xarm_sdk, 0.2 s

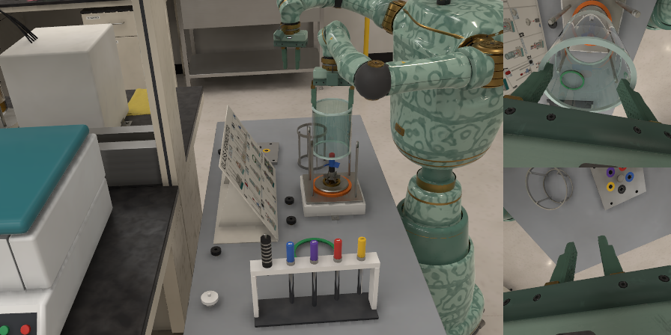R 388 -373 341, 0 0 -100, 87 -49 0, 32. L 371 -5 324, 7 16 -98, -92 40 0, 94. Base. Camera 892 1385 982, -16 -85 -50, -97 22 -6
right.set_servo_cartesian([387.6, -373.2, 340.7, -179.9, -0.2, 60.5])
right.set_gripper_position(251)
left.set_servo_cartesian([371.5, -4.5, 324.0, -179.8, 10.0, -113.3])
left.set_gripper_position(726)
base.move(0.0, 0.0, 0.0)

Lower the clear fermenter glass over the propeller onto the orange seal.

right.set_servo_cartesian([386.9, -373.1, 341.2, -179.9, -0.3, 60.5])
left.set_servo_cartesian([370.6, -4.5, 267.6, -179.9, 10.1, -113.4])
left.set_gripper_position(848)
base.move(0.1, -0.2, 0.0)
